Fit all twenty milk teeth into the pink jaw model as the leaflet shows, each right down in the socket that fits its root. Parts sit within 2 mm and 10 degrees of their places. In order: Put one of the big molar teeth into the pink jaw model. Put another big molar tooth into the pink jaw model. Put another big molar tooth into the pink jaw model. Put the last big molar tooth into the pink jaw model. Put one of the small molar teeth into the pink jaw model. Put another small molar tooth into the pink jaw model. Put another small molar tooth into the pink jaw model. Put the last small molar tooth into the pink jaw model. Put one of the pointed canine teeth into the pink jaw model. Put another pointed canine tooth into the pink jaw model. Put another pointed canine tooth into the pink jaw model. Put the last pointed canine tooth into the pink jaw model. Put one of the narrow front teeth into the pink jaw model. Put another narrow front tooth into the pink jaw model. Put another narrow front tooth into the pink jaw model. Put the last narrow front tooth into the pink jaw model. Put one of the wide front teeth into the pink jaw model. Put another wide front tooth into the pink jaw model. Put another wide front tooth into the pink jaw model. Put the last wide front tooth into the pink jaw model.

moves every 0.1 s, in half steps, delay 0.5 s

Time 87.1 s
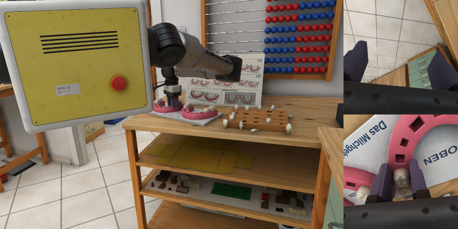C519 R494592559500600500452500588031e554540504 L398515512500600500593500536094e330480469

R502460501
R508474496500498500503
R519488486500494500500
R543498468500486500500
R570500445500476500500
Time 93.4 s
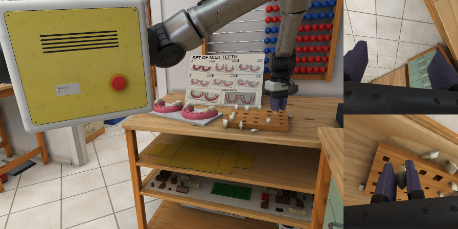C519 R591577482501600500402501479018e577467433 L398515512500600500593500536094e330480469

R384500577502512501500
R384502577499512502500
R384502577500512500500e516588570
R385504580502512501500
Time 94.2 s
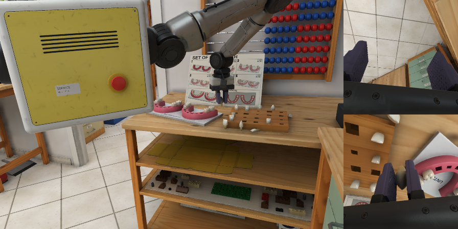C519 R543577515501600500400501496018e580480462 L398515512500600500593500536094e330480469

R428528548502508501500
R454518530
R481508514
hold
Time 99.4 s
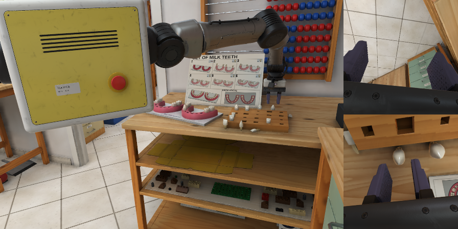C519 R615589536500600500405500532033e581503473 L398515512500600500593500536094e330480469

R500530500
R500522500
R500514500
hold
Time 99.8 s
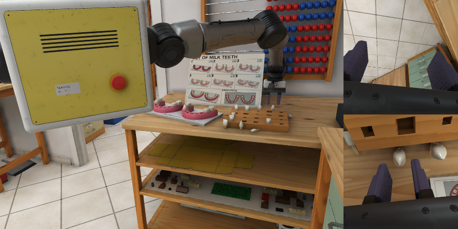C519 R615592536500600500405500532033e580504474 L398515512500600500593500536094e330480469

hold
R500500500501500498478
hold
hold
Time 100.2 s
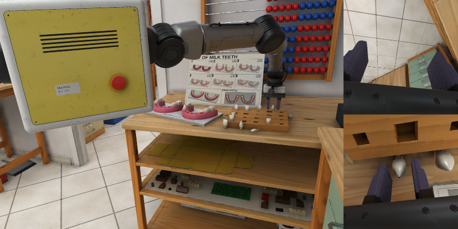C519 R615596536499600500405499533033e580507476 L398515512500600500593500536094e330480469

hold
hold
hold
hold
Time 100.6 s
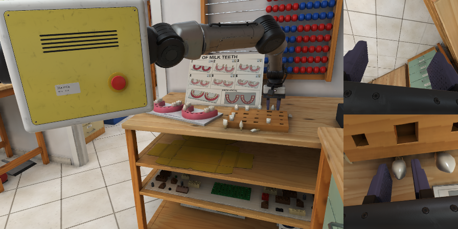C519 R615597536500600501405500533033e580507475 L398515512500600500593500536094e330480469

R500500500500500500492
hold
hold
R500478500
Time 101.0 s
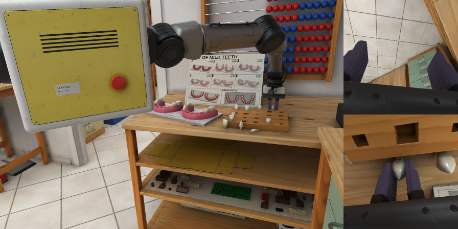C519 R615597536500600501405500533018e580507475 L398515512500600500593500536094e330480469

R497452501500498500500
R486420503500492500500
R465404506499482502500
R430404511499466502500
R396422515500452500500
R373454519500440500500
R361482521499434502500
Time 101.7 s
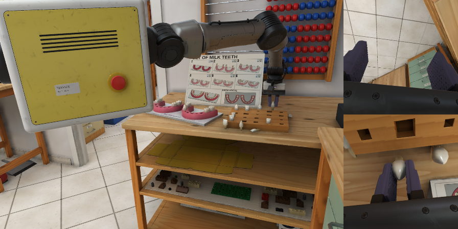C519 R614588536500600501405500530018e581501473 L398515512500600500593500536094e330480469

R356500522499432502500
R356502522500434500500
R357502521500434500500
R359500522499432502500
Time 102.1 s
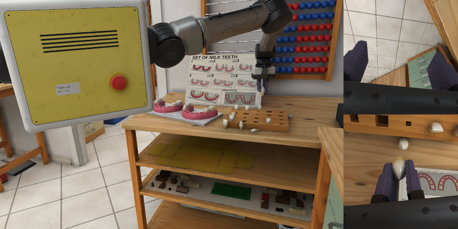C519 R595571539501600501400501499018e581489467 L398515512500600500593500536094e330480469

R359500522501432503500
R359500522501434503500
R360500523500434500500
R359502522500432500500
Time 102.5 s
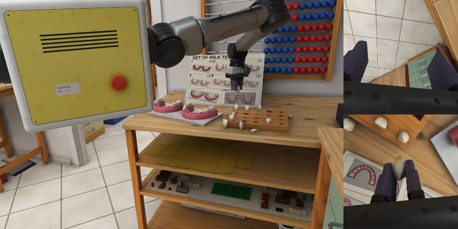C519 R565571544501600501412501453018e580492470 L398515512500600500593500536094e330480469

R358502523500432500500
R359506522500434500500e434602579
R360516523500434500500e421590580
R366528522500436500500
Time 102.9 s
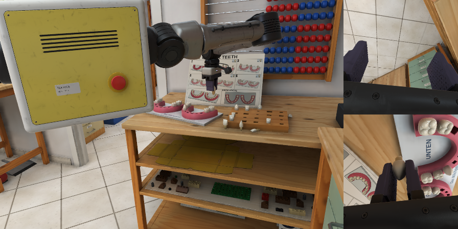C519 R536571549500600500444500417018e578509480 L398515512500600500593500536094e330480469

R384540517499446502500
R410542513502458501500
R448534506502474501500
R479522503
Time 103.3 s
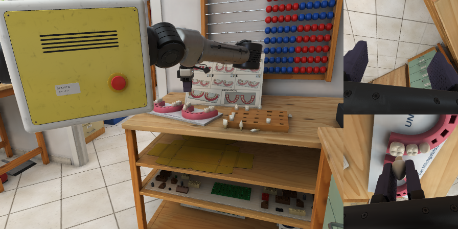C519 R507572554500600500490500401018e565531496 L398515512500600500593500536094e330480469

R494510501500498500500
hold
R500500500
hold
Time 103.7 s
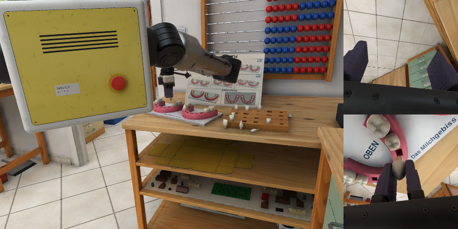C519 R487580557499600500522500402018e551542506 L398515512500600500593500536094e330480469

hold
hold
hold
hold
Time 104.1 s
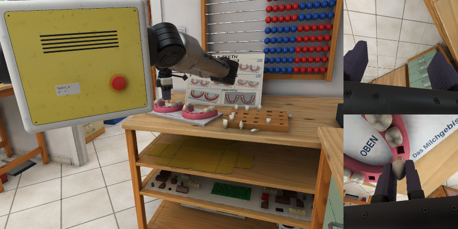C519 R487582557499600500523500403018e551542506 L398515512500600500593500536094e330480469

R503500499
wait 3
R498512499
R498524499499498497500
R498530499
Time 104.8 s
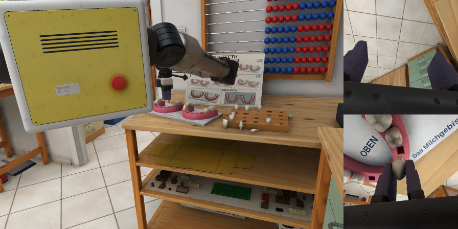C519 R487582557499600500522500403018e551542506 L398515512500600500593500536094e330480469

R500528500
R500526500
R500526500
R500522500
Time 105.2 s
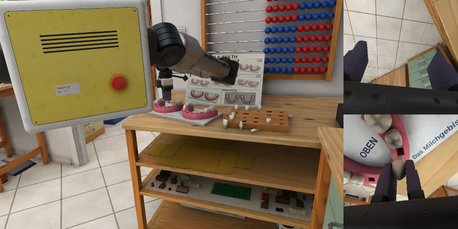C519 R487584557500600500523500403018e551543506 L398515512500600500593500536094e330480469

R500516500
R500508500
hold
hold
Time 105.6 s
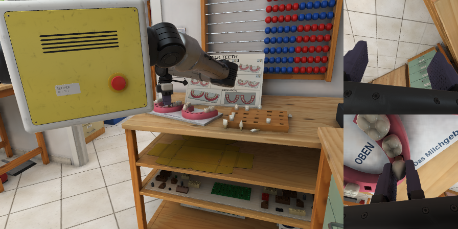C519 R487590557500600500523499403018e550545505 L398515512500600500593500536094e330480469

R500500500500500500510
hold
hold
hold
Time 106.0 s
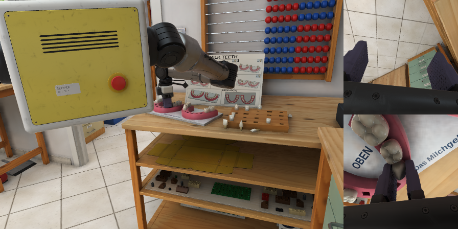C519 R487592557500600500523500403018e550546505 L398515512500600500593500536094e330480469

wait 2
R500488500
R500468500
R500452500
R499452502
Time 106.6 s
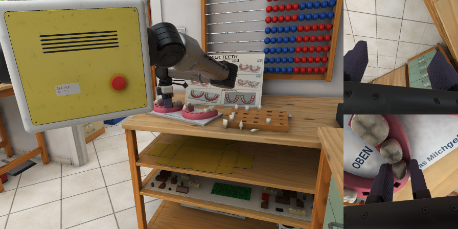C519 R487592557500600500523500403028e550546505 L398515512500600500593500536094e330480469

R508464498500502500505
R524484497500504500500
R553496492500510500500
R587500488500516500500
R615500482500520500500
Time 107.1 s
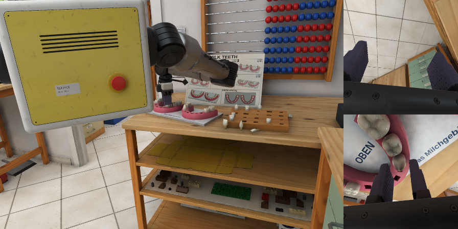C519 R487585557500600500523500403028e550543506 L398515512500600500593500536094e330480469

R630502481500524500500
R636500479500526500500
R639500479500526500500
R639498482500526500500
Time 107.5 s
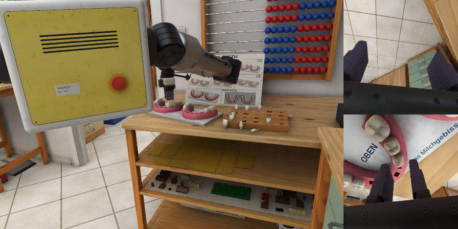C519 R494582556500600500518500402033e558538501 L398515512500600500593500536094e330480469

R639500482500526500500
R637500480500526500500
R639500479500526500500
R639500479500526500500
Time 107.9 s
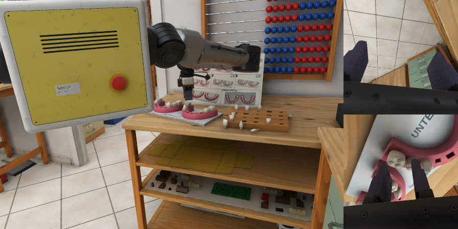C519 R521582551500600500501500400033e574522486 L398515512500600500593500536094e330480469

R639500479500526500500
R637506480500526500500
R635516481500526500500
R622524482500524500500
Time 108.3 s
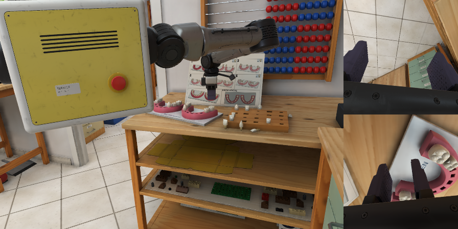C519 R550582547500600500482500402033e579502476 L398515512500600500593500536094e330480469

R601528485500520500500
R569528490500512500500
R535522494498506499500
R511512498
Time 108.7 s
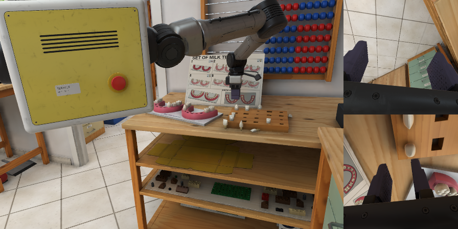C519 R579583542500600500464500407033e580494472 L398515512500600500593500536094e330480469

hold
R500502500
hold
hold
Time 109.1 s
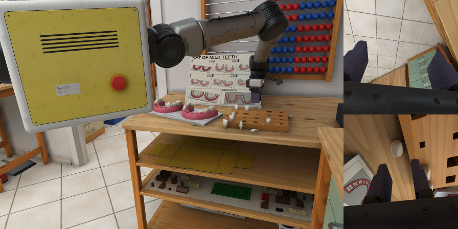C519 R598588539499600500453500412033e580498473 L398515512500600500593500536094e330480469

hold
hold
R498500499
hold
hold
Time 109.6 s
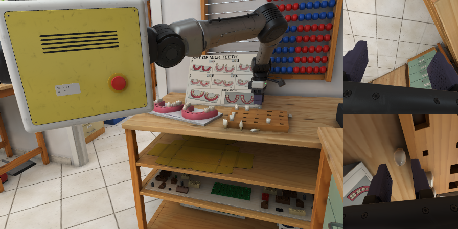C519 R599589539500600500452500412033e580498473 L398515512500600500593500536094e330480469

hold
R502510501
R502522501
R500528500
R500524500
R500518500
R502510501
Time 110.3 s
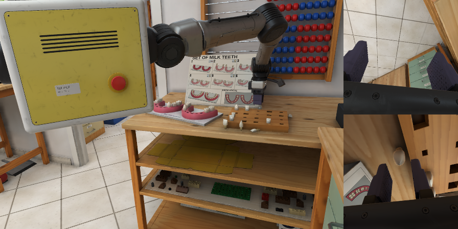C519 R599589539500600500452500412033e580499473 L398515512500600500593500536094e330480469

hold
R500500500
R498500499500500500478
hold
